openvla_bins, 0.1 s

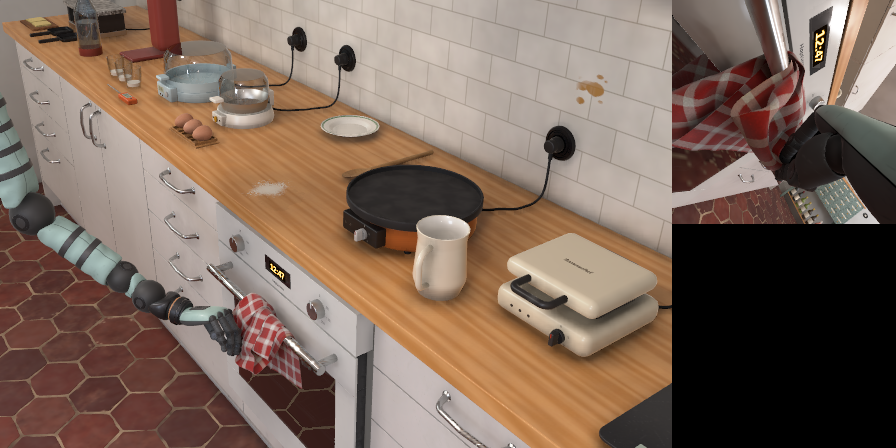R -229 281 1723, 53 85 -9, 79 -53 -32, 0, tips 12 43 124, 21 51 126, 5 53 128, -11 47 122, -28 49 109. Camera 1720, 1 -88 -47

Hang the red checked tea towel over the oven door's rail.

131 131 132 128 129 130 0 128 128 128 128 128 128 128 128 128 128 128 128 128 128 128
